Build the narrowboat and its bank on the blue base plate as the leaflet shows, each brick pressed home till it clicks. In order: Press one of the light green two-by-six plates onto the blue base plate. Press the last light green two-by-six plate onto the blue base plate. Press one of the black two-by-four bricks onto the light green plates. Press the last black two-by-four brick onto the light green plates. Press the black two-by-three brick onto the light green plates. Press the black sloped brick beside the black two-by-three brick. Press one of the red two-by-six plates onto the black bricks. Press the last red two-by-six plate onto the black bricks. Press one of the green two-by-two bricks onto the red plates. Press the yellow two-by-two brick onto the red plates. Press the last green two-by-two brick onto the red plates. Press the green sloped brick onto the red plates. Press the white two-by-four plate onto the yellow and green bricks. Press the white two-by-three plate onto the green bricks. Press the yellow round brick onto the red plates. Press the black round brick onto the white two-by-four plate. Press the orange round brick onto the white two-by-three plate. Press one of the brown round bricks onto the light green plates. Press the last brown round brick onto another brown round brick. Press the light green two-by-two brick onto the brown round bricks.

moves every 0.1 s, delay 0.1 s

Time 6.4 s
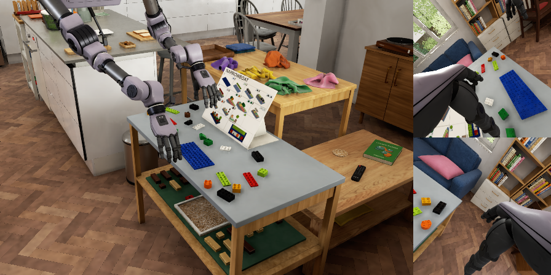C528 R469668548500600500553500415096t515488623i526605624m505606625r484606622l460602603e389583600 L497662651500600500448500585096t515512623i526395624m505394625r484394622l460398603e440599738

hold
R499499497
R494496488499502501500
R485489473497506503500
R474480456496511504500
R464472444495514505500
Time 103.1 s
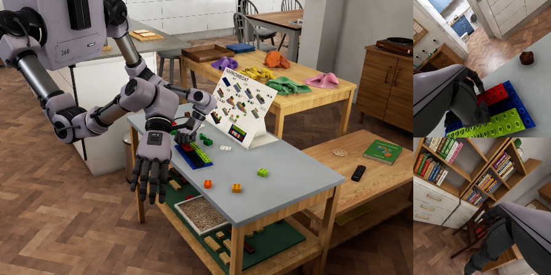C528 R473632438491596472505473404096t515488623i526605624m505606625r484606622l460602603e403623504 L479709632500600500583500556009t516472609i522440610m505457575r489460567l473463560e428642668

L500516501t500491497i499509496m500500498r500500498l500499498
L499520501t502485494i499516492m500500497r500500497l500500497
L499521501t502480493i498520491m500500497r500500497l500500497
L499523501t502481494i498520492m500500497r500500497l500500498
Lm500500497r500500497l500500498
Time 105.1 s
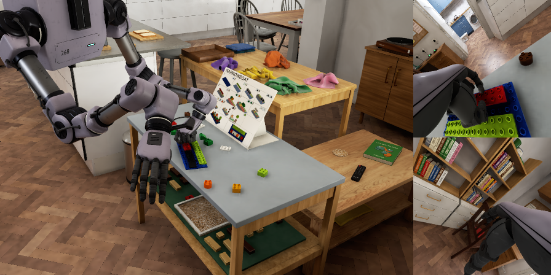C528 R473632438491596472505473404096t515488623i526605624m505606625r484606622l460602603e403623504 L478707635500600500584500554007t514470608i522440609m505455564r488458556l472461551e428641672

L496498538500508500500t501503500i500496500m500500501r500500502l500500501
R500501500 L496504542500509500500t501506500i501493500m500501505r500501505l500501504
L496507539500508501500t501509500i501491500m500500506r500501505l500501505
L497506530500506501500t501508499i501489500m500500506r500501506l500501505
L498504520500504500500t501508500i501491500m500500505l500501504
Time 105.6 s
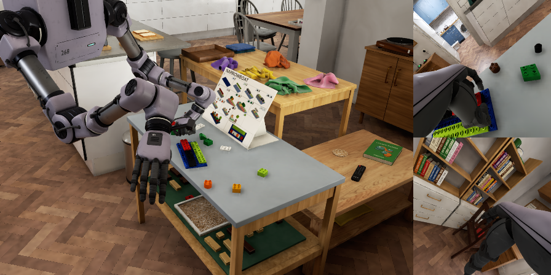C528 R473633438491596472505473404096t515488623i526605624m505606625r484606622l460602603e403623504 L476708655499600499591501541022t515479608i523429609m505456570r489459562l473462556e429634684

L499503512m500501504r500500503
L500502505500501500500t500503501r500500502l500500502
hold
hold
hold
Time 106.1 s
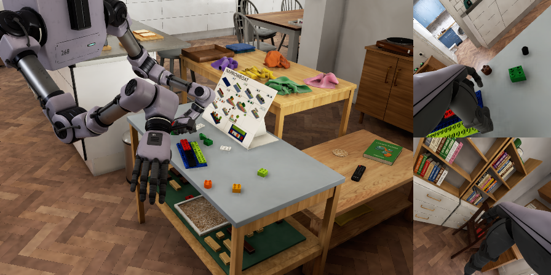C528 R473633438491596472505473404096t515488623i526605624m505606625r484606622l460602603e403623504 L476709658500600499592501540029t516484608i524423609m505457574r489460566l473462559e429633685

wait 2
B498503506
B495512520
B490524537
B485533552
L500499504 B482538561
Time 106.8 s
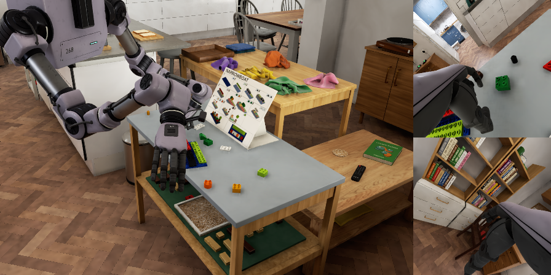C528 R489632459494596472515473405096t515488623i526605624m505606625r484606622l460602603e413623518 L470709678500600499587501549029t516484608i524423609m505457574r489460566l473462559e420633700

B482537560
B484533554
B487527544
B493516526
hold
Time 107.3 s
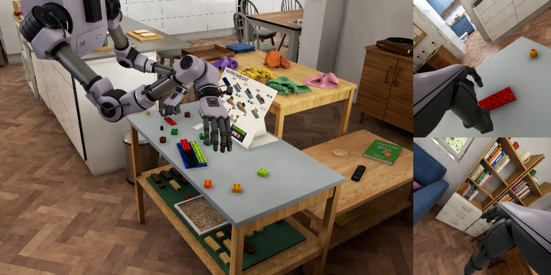C528 R512633501498596471532473409096t515488623i526605624m505606625r484606622l460602603e427623545 L453709714500600499577501564029t516484608i524423609m505457574r489460566l473462559e400633726

hold
hold
hold
hold
hold
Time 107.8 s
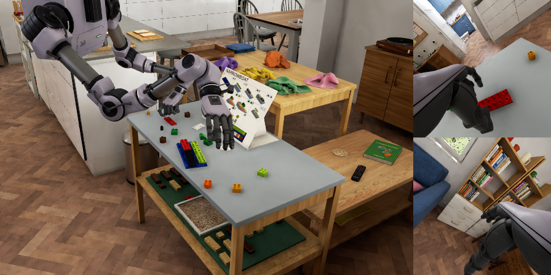C528 R512633500499596471532473409096t515488623i526605624m505606625r484606622l460602603e427623544 L454709712500600499577501564029t516484608i524423609m505457574r489460566l473462559e401633725

L501508500
L501516501
L501519500
L500518500501500500500
L500513500
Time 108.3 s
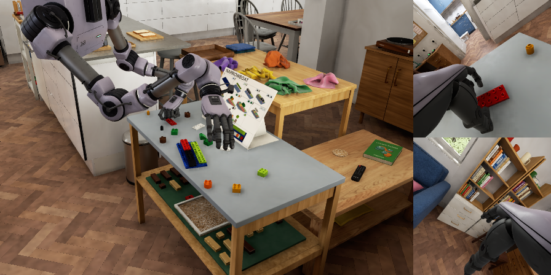C528 R512633500499596471532473409096t515488623i526605624m505606625r484606622l460602603e427623544 L454717713500600499577501564029t516484608i524423609m505457574r489460566l473462559e403637720

L500507500
L500503501
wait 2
Lt500495500i500503500
L500501500t500493500i500505500
hold
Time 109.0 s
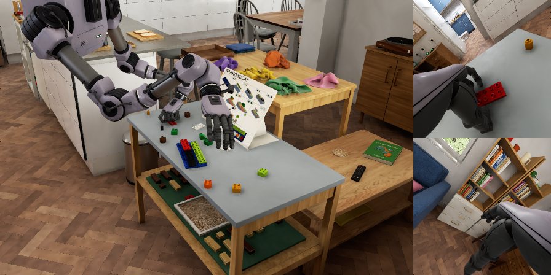C528 R512633500499596471532473409096t515488623i526605624m505606625r484606622l460602603e427623544 L454718713500600500577500564026t516481608i523425609m505457574r489460566l473462559e404637718

Li500505500
Li500504500
Lt500499500i500504500
L500501500t500498500i500504500
Lt500498500i500504500
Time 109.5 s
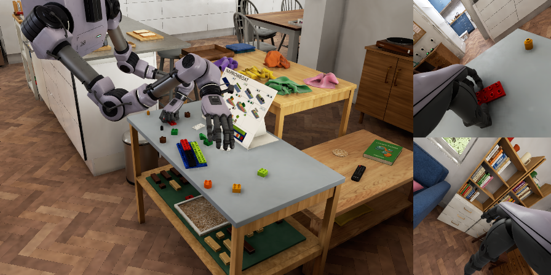C528 R512633500499596471532473409096t515488623i526605624m505606625r484606622l460602603e427623544 L454719713500600500577500564017t516477608i523432609m505457574r489460566l473462559e404637718

Lt500501500i500500501
Lt500499500i500502500m500500499r500500499l500500499
Lt500497499i500503499m500500497r500500497l500500497
hold
Lt500496499i499504499m500500497r500500497l500500498
L500501499m500500497r500500497l500500498
Lm500500497l500500498
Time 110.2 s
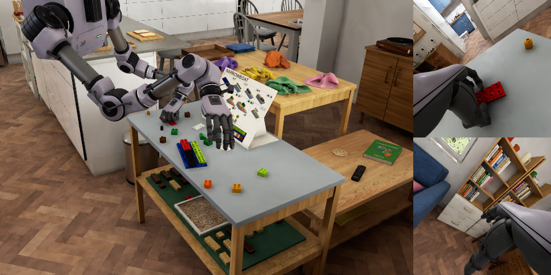C528 R512633500499596471532473409096t515488623i526605624m505606625r484606622l460602603e427623544 L454719713500600500577500564015t515475608i523434609m505457570r489460562l473462556e404637718

Lm500500497r500500497l500500498
hold
L500497499m500499497r500499498l500499498
L500492497500499499500
L500486490500497499500
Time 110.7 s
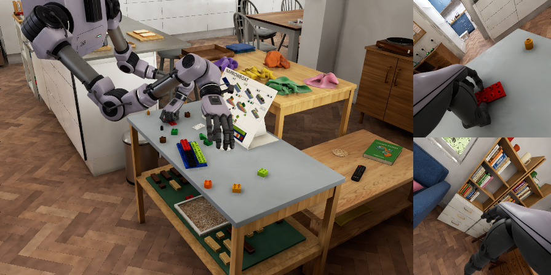C528 R512633500499596471532473409096t515488623i526605624m505606625r484606622l460602603e427623544 L454718712500600500577500564015t515475608i523434609m505456565r488459559l473462553e403637719

L500480479500495500500t501496499i500505498r500499499l500499499
L501478471499493500500
L502481469499492500500
L502486475500493500500
L501491482500495500500
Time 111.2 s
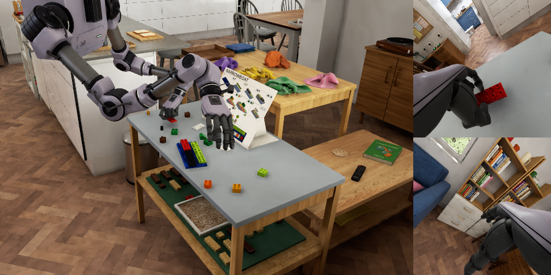C528 R512633500499596471532473409096t515488623i526605624m505606625r484606622l460602603e427623544 L455707700501600500569499572015t515475608i523434609m505456565r488458558l472461552e398636721

L500495490
hold
hold
hold
B501499497
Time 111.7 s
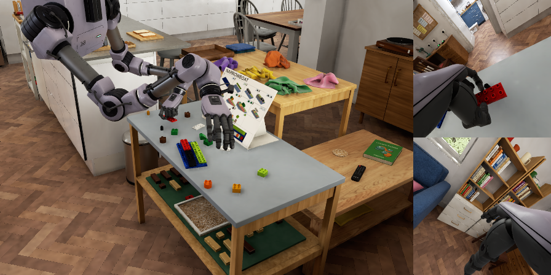C528 R512633500499596471532473409096t515488623i526605624m505606625r484606622l460602603e427623544 L455706696501600500567499574015t515475608i523434609m505456565r488458558l472461552e397637720

B504498487
B508496473
B511493458
B514490447
B517488437
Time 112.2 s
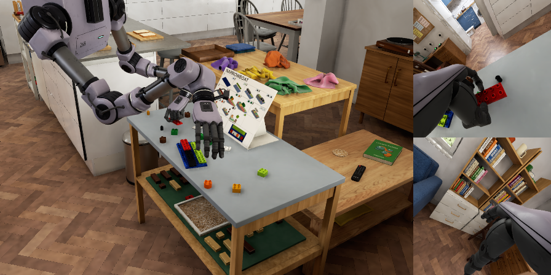C528 R500633480495596471521473406096t515488623i526605624m505606625r484606622l460602603e421623534 L467706682501600500575499566015t515475608i523434609m505456565r488458558l472461552e412637712

B519488432
B520487428
B519487429
B518488431
B517489437
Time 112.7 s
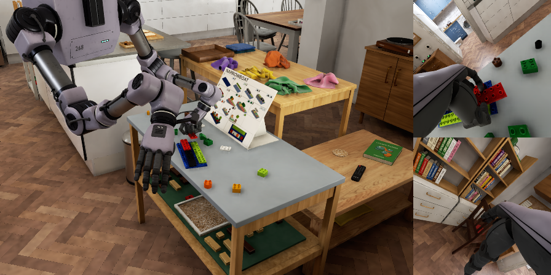C528 R466633441488596474495473404096t515488623i526605624m505606625r484606622l460602603e404623514 L487706644501600500590499543015t515475608i523434609m505456565r488458558l472461552e443637688

B515490446
B512492457
B508495469
B504498484
hold
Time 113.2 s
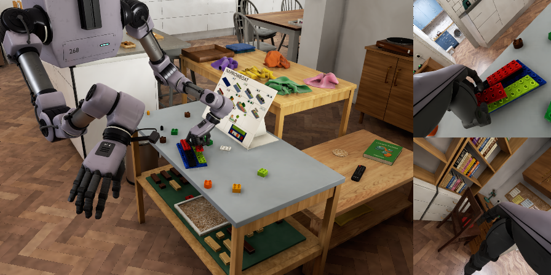C528 R443633424484596476481473406096t515488623i526605624m505606625r484606622l460602603e392623505 L494706622501600500595499530015t515475608i523434609m505456565r488458558l472461552e456637672

hold
hold
hold
hold
L499496497500499500500
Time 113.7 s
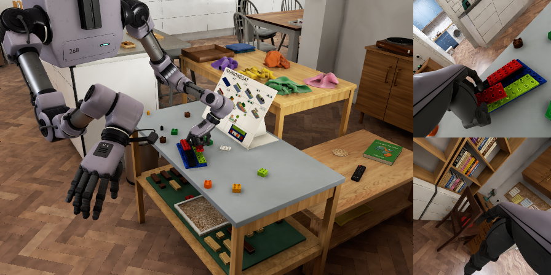C528 R443633424484596476481473406096t515488623i526605624m505606625r484606622l460602603e392623506 L494706622501600500595499530015t515475608i523434609m505456565r488458558l472461552e456637672

L496492493500498501500
L490494483500495501500
L486500474500491500500
L485506472500491500500
L487510476500492500500
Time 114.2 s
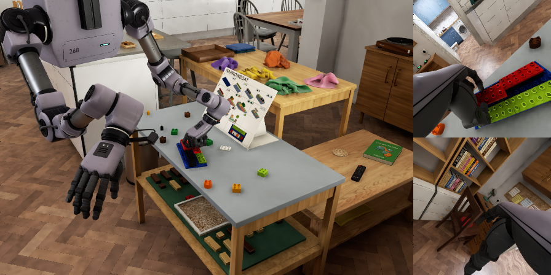C528 R443633424484596476481473406096t515488623i526605624m505606625r484606622l460602603e392623505 L488705612500600500591500540015t515475608i523434609m505456565r488458558l472461552e451641668

L492510485
L496508495
L499505499
L500503500500499500500
hold
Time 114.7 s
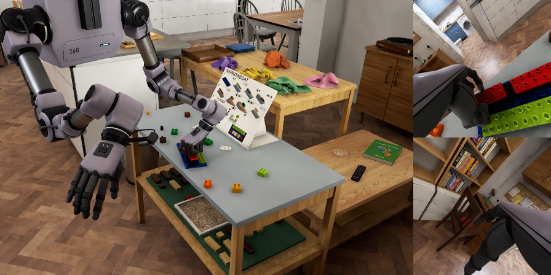C528 R443633424484596476481473406096t515488623i526605624m505606625r484606622l460602603e392623505 L486708608500600500590500544015t515475608i523434609m505456565r488458558l472461552e448643663

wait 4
L500500501
hold
hold
hold
L500496500
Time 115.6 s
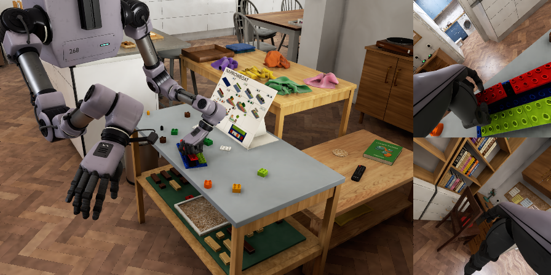C528 R443633424484596476481473406096t515488623i526605624m505606625r484606622l460602603e392623505 L486709608500600500589500545015t515475608i523434609m505456565r488458558l472461552e448643664

L499493501500501500500
L497496506500503500500
L495500509500505500500
L496503507
L498504503
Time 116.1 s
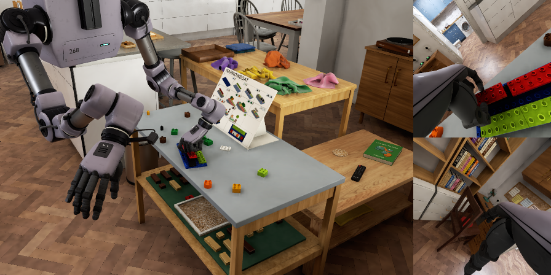C528 R443633424484596476481473406096t515488623i526605624m505606625r484606622l460602603e392623505 L485707611500600500592500540015t515475608i523434609m505456565r488458558l472461552e447642666

L500504501
L500503500
hold
hold
L500500500
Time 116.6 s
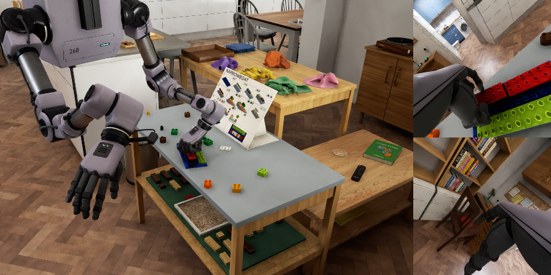C528 R443633424484596476481473406096t515488623i526605624m505606625r484606622l460602603e392623505 L484709611500600500592500540015t515475608i523434609m505456565r488458558l472461552e447642666

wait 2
L499502501500502500500
L498504502
L499504501500501500500
L500503500
L500501500
L500501501
